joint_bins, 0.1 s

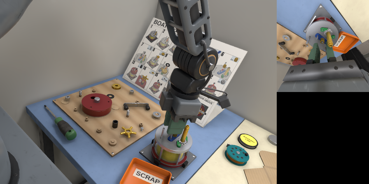R joints 15 35 110 0 35 -154, 477 -108 105, 0 0 -100, -65 -76 0, 21. Torso joints 519. Base. Camera 58 -277 455, 70 49 -52, 64 -75 15

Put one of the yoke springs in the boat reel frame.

128 122 128 128 134 128 57 128 128 128 128
